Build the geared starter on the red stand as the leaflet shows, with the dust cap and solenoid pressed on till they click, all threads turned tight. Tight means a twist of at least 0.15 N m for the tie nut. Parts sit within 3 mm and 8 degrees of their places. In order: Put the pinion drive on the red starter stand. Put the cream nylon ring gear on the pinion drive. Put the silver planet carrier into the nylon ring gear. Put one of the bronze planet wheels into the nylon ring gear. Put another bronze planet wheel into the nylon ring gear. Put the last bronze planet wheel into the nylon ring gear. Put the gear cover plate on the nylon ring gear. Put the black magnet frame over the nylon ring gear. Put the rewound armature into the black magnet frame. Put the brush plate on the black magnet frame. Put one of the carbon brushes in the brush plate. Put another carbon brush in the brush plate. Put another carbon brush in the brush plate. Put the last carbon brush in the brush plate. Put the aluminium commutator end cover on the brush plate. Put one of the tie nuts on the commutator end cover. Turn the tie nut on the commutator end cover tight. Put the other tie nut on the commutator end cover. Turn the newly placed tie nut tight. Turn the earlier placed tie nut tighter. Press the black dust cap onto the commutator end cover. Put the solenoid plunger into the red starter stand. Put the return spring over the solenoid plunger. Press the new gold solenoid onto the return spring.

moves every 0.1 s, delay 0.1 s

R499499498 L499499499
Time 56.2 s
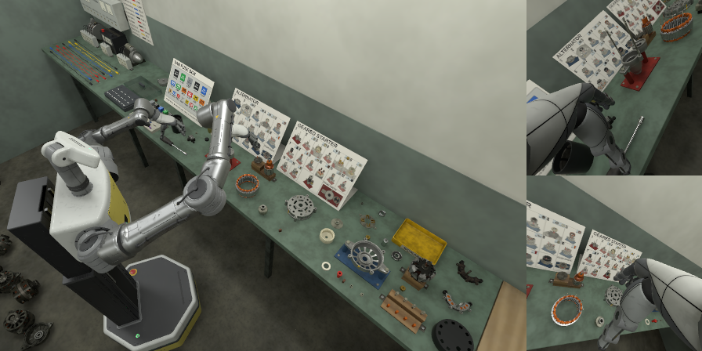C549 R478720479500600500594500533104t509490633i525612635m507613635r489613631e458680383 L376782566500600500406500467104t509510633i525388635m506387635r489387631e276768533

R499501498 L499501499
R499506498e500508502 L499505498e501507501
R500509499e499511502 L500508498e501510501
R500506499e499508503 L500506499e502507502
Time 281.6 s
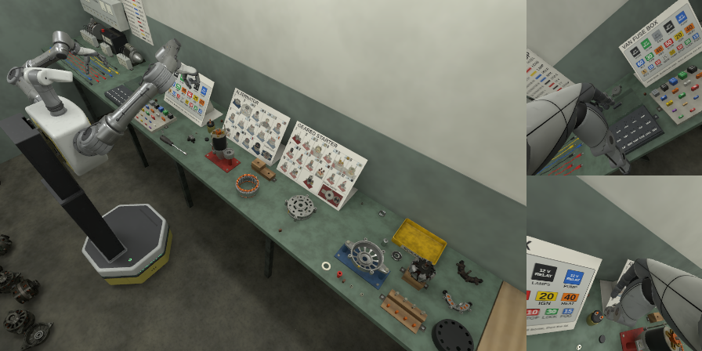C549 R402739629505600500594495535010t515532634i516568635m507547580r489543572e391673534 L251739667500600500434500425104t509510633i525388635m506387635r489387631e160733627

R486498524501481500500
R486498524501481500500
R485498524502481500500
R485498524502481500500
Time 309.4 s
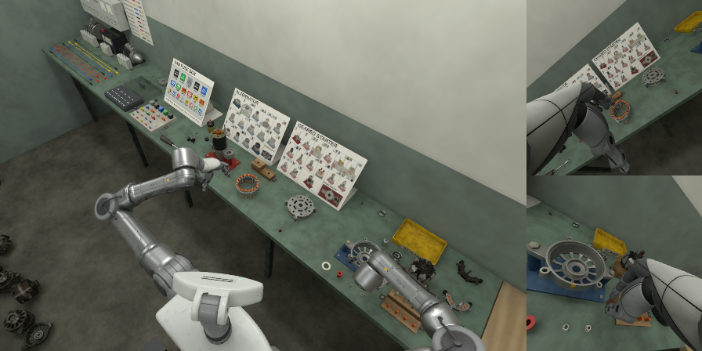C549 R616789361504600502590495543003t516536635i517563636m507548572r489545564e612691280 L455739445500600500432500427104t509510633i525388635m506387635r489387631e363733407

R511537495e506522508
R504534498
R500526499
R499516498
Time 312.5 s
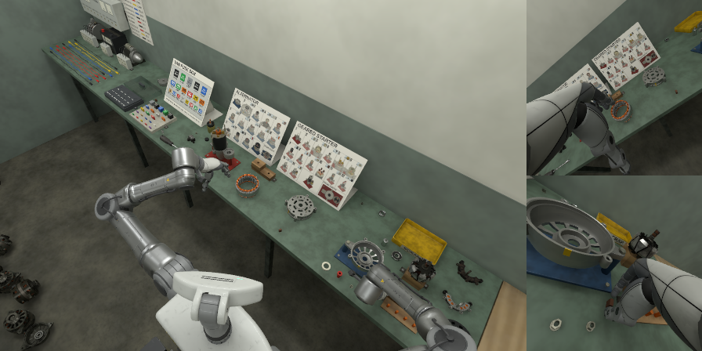C549 R621809359505600503590494543012t515531634i517570635m507548579r489543571e616704283 L455739445500600500432500427104t509510633i525388635m506387635r489387631e363733407

R500483498m500499501
R500485499m500500501
R500492499
R500497499
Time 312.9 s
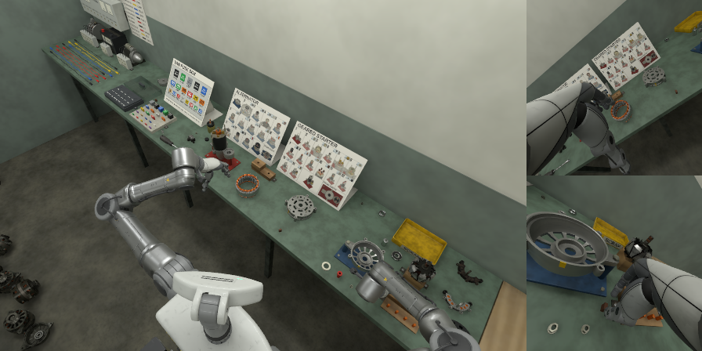C549 R621802359505600503590494543012t515531634i517570635m507547580r489543572e615700280 L455739445500600500432500427104t509510633i525388635m506387635r489387631e363733407

hold
hold
R499494498500504500500
R499489498501508500500
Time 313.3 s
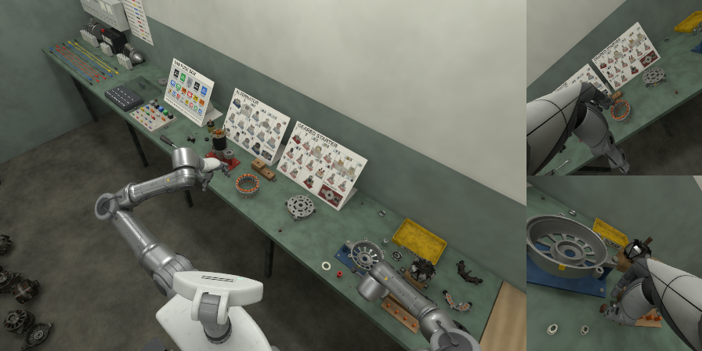C549 R621802359505600503590494543012t515531634i517570635m507547580r489543572e615700280 L455739445500600500432500427104t509510633i525388635m506387635r489387631e363733407

R499490498502512500500
R499495497502515500500t500501500i500499500e499499513
R499499497502517500500t500505499i500497499r500500499
R498500498502517500500t500501500i500499500r500500499
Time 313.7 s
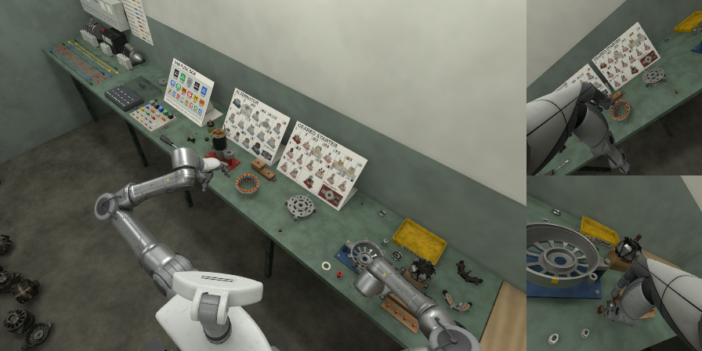C549 R620798358506600505596493526012t515531634i517570635m507547580r489543572e615698282 L455739445500600500432500427104t509510633i525388635m506387635r489387631e363733407

R498501497502517500500r500501500
R499500497502517500500r500500501
R499501497502517500500
R498502497502517500500
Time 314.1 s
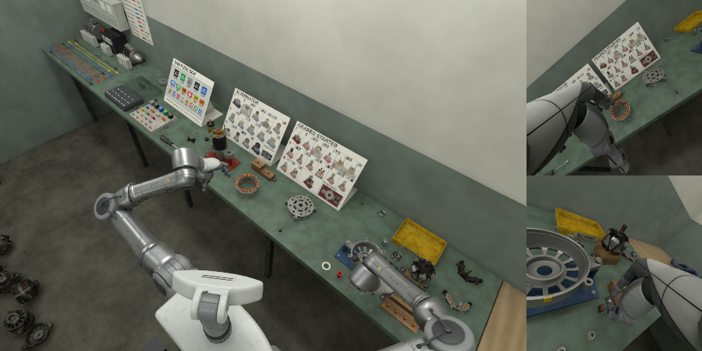C549 R620799358507600507600493496010t516532634i517569635m507547580r489544572e614701289 L455739445500600500432500427104t509510633i525388635m506387635r489387631e363733407

R498502498502518500500
R498501498502518499500
R498502498502517499500
R498503497501517499500
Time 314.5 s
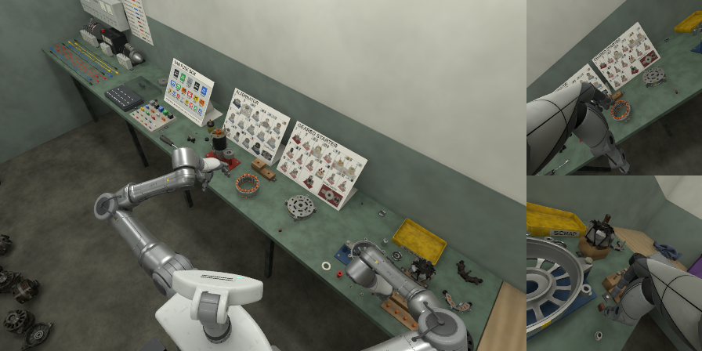C549 R619800357509599508596493473010t516532634i517569635m507547580r489543572e614703293 L455739445500600500432500427104t509510633i525388635m506387635r489387631e363733407

R498502497501517499500
R499501498502517499500
R499502498502517499500
R498502497502517499500
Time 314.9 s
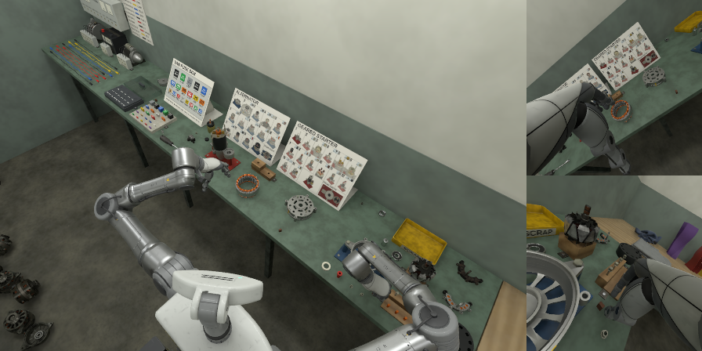C549 R618801357513599507585493448010t516532634i517569635m507547580r489543572e613707298 L455739445500600500432500427104t509510633i525388635m506387635r489387631e363733407

R498502497501516499500
R499502498501514499500
R499501498501511499500
R499501498501508499500
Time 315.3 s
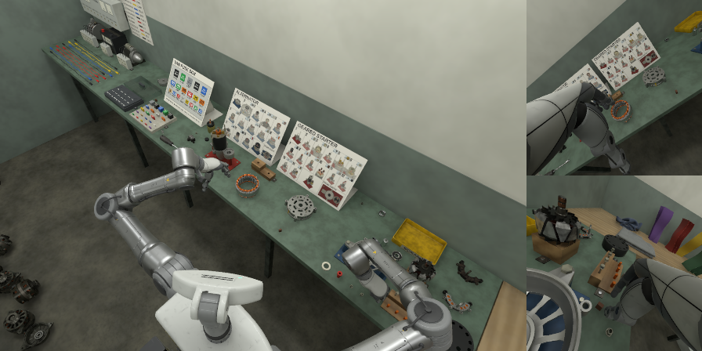C549 R618802356516599506570493429010t516532634i517569635m507547580r489543572e612710302 L455739445500600500432500427104t509510633i525388635m506387635r489387631e363733407

hold
hold
R500499499500500500500
hold
hold
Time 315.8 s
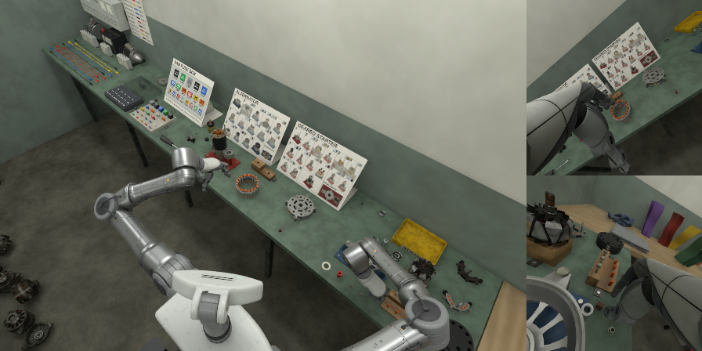C549 R618802356517598506565493424010t516532634i517569635m507547580r489543572e612712303 L455739445500600500432500427104t509510633i525388635m506387635r489387631e363733407

R502503501500503500500
R505506503500506500500
R505508504500507500500
R504510503501506500500
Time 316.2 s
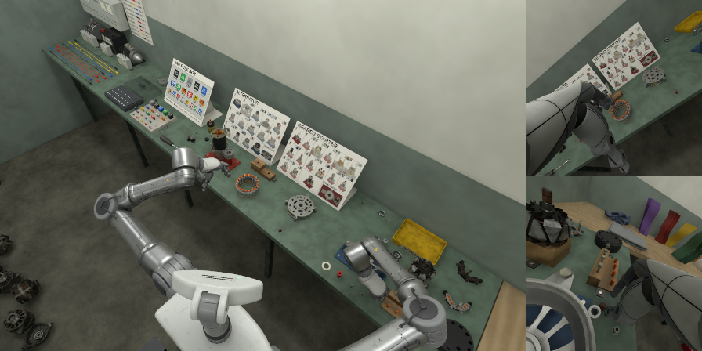C549 R619804357518598504560493420010t516532634i517569635m507547580r489543572e611713304 L455739445500600500432500427104t509510633i525388635m506387635r489387631e363733407

R503511501
R501511499
R500506499
hold
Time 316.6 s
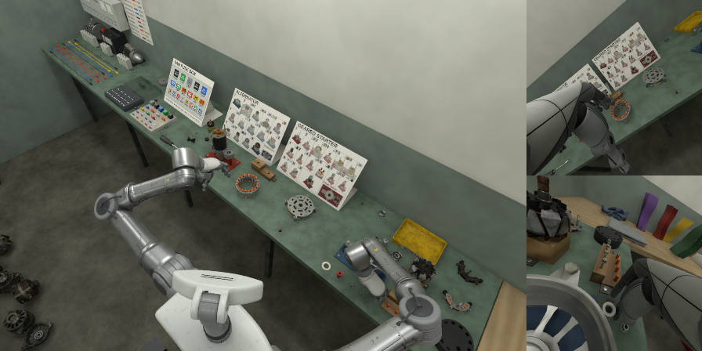C549 R620809358518598504557493418010t516532634i517569635m507547580r489543572e611718307 L455739445500600500432500427104t509510633i525388635m506387635r489387631e363733407

hold
Rt501503500i500499500
Rt501506500i500495500
hold
Rt501505500i500495500
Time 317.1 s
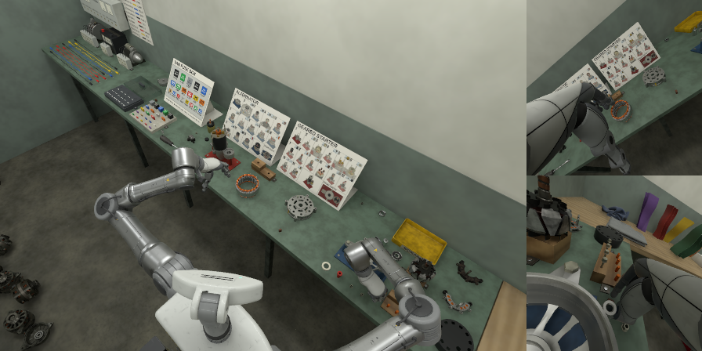C549 R620809358518598504557493418007t516535634i517568636m507547580r489543572e611718307 L455739445500600500432500427104t509510633i525388635m506387635r489387631e363733407

Rt501505500i501495500
Ri501495500
Rt501505500i501495500
Rt500503499i500496499r500500499
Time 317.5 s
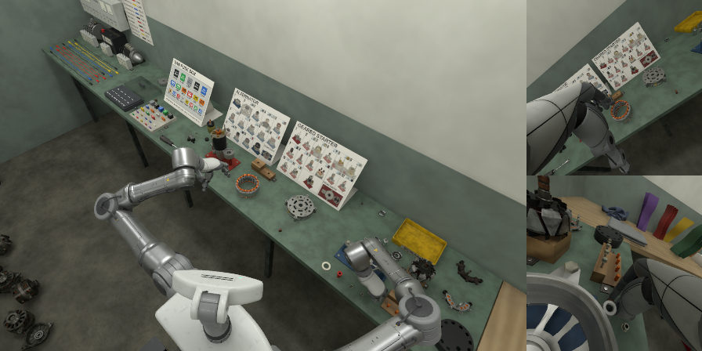C549 R620809358518598504557493418000t517540635i517562636m507547580r489543572e611718307 L455739445500600500432500427104t509510633i525388635m506387635r489387631e363733407

Rt501506498i501494498m500500497r500500497
hold
Rt501509498i501493498m500500496r500500497
Rt501508498m500500497r500500497
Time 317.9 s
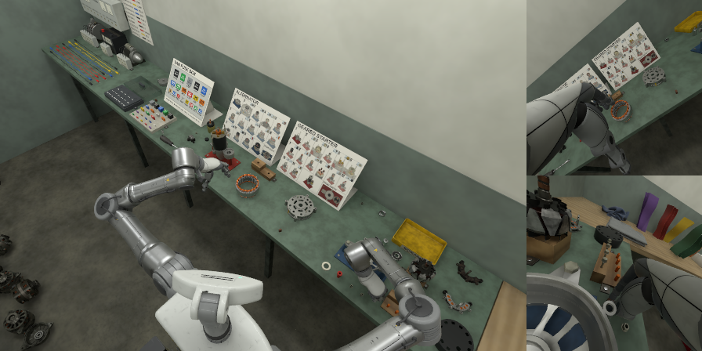C549 R620809358518598504557493418000t517541635i518561636m507547578r489543569e611718307 L455739445500600500432500427104t509510633i525388635m506387635r489387631e363733407

Rt501508498m500500497r500500497
Ri501492498m500500497r500500497
hold
R500497498m500500498r500501498
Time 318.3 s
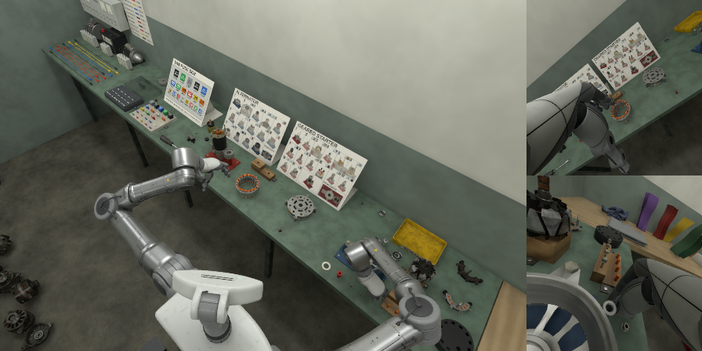C549 R620809358518598504557493418000t517541635i517561636m507548574r489543566e611718307 L455739445500600500432500427104t509510633i525388635m506387635r489387631e363733407

R500486499
R499471500500499500500e498479499
R496459502500494500500e498471496
R492453504500489500500
